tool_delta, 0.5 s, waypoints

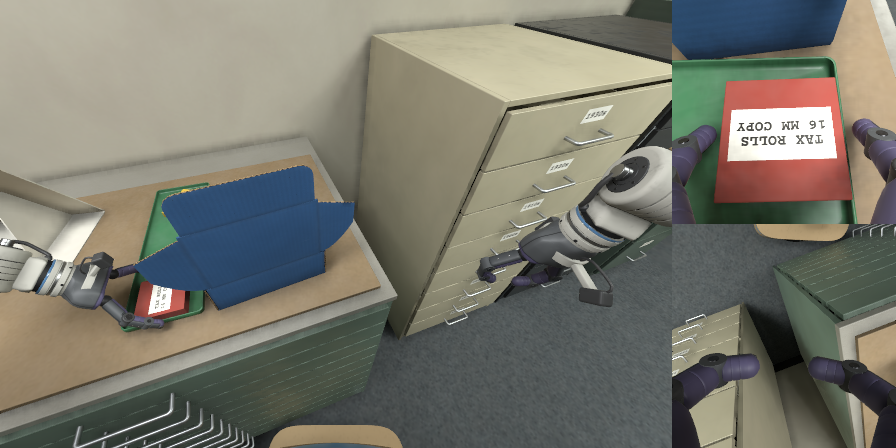R 283 399 247, -21 97 12, -98 -21 0, 34, tips 0 -26 130, 0 25 131. L -372 511 282, 64 74 21, 31 0 -95, 109, tips 0 63 146, 0 -62 146. Base. Head 0 46. Camera 552, 0 72 69, 100 0 0

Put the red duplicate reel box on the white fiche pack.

R500500500500500500501t500500500i500500500 L500500500500500500469t500494501i500514501 E499500
